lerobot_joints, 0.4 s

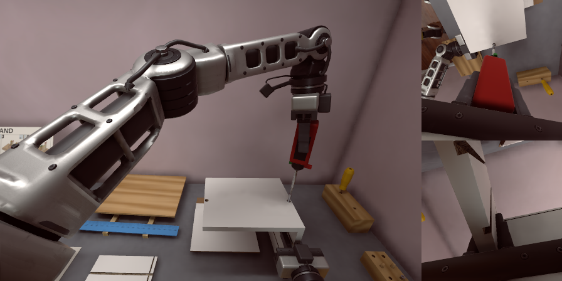R joints 64 13 -121 79 129 61 -43, 543 44 901, 86 51 2, -51 86 1, 15. L joints 112 9 -101 47 -61 93 130, 562 54 1173, 0 -17 -98, 100 2 0, 42. Torso joints 466. Base. Head 31 27. Camera 117 47 1370, 77 46 -45, 52 -86 0
{"right_j1.pos": 64.3, "right_j2.pos": 13.5, "right_j3.pos": -121.3, "right_j4.pos": 78.7, "right_j5.pos": 128.7, "right_j6.pos": 60.7, "right_j7.pos": -42.9, "right_grip.pos": 13, "left_j1.pos": 111.6, "left_j2.pos": 8.9, "left_j3.pos": -101.3, "left_j4.pos": 47.2, "left_j5.pos": -61.3, "left_j6.pos": 92.7, "left_j7.pos": 129.6, "left_grip.pos": 38, "t1.pos": 466.2, "forward.pos": 0.0, "left.pos": 0.0, "turn_left.pos": 0.0, "pan.pos": 31.2, "tilt.pos": 26.5}

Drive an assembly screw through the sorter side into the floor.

{"right_j1.pos": 64.3, "right_j2.pos": 13.6, "right_j3.pos": -121.1, "right_j4.pos": 78.7, "right_j5.pos": 128.9, "right_j6.pos": 60.4, "right_j7.pos": -42.2, "right_grip.pos": 0, "left_j1.pos": 110.6, "left_j2.pos": 8.7, "left_j3.pos": -101.7, "left_j4.pos": 47.2, "left_j5.pos": -61.7, "left_j6.pos": 92.1, "left_j7.pos": 128.7, "left_grip.pos": 29, "t1.pos": 465.7, "forward.pos": -0.3, "left.pos": 0.1, "turn_left.pos": 0.0, "pan.pos": 31.3, "tilt.pos": 26.5}
